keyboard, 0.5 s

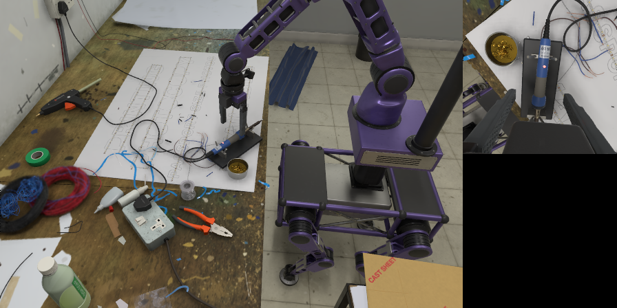R 2 746 850, 0 100 0, -71 0 71, 74. Camera 860, 0 72 70, 100 0 0

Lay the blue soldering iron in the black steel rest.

> r41 s1 i1 z6
